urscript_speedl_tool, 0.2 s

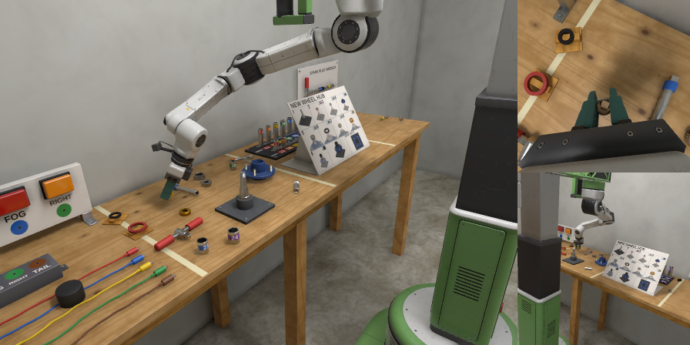R -327 515 1045, -49 87 0, -1 0 100, 23. Base. Camera 567, -2 40 92, 100 5 0

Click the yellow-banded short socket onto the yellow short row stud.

speedl(in_tool([0.070, 0.061, -0.196, -0.09, 0.01, 0.18]), a=5)
rq_move(255)
set_base([0.000, 0.000, 0.00])
